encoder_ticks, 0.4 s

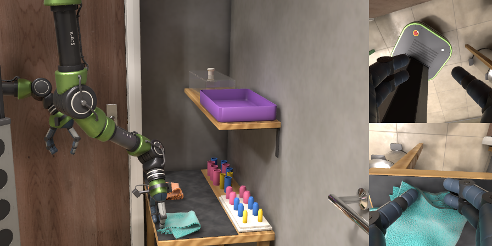R joints 14 -4 62 -39 -75 -52, 321 -351 765, 5 -2 -100, 57 82 1, 33, tips 0 -25 145, 12 25 146, -12 25 146. L joints -34 -32 117 23 -52 142, 258 61 955, 0 0 -100, 45 -89 0, 56, tips 0 37 145, 12 -36 147, -12 -36 146. Torso joints 838. Base. Camera -812 -1319 1480, 77 59 -24, 61 -79 0
2207,2000,2753,1606,1189,1458,33,0,-25,145,12,25,146,-12,25,146,1661,1689,3383,2314,1459,3662,56,0,37,145,12,-36,147,-12,-36,146,838,0,0,2048

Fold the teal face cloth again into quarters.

2208,2001,2751,1606,1190,1458,47,0,-34,145,12,29,146,-12,31,147,1661,1689,3383,2313,1458,3662,56,0,37,145,12,-36,147,-12,-36,146,838,0,0,2048
